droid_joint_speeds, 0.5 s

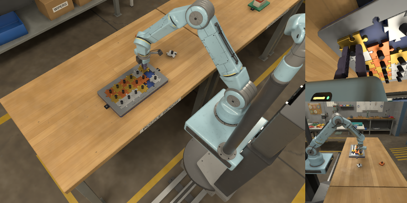R joints -3 40 19 101 -31 50 -59, 561 149 45, -1 0 -100, -98 20 0, 13. Torso joints 503. Base. Camera -117 735 1060, 39 -38 -84, -68 -73 1

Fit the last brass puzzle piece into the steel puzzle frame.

[-0.01, 0.03, -0.01, 0.01, -0.01, -0.04, 0.01, 1.00, 0.000, 0.000, 0.000, 0.000]
